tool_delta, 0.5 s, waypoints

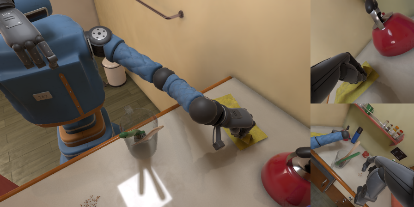R -295 288 407, 0 100 0, 68 0 -74, 28, tips 17 16 108, 27 77 109, 6 44 75, -13 40 66. L 249 560 361, 21 97 12, -95 24 -21, 0, tips 15 -43 124, 24 -51 125, 6 -52 125, -13 -47 121. Camera 602, -4 74 67, 100 5 0

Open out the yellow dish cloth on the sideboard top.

R500500500500500500501t500500500i500500500m500500500r500501499 L507519507501500504500t503484494i499510496m500505498r500499500
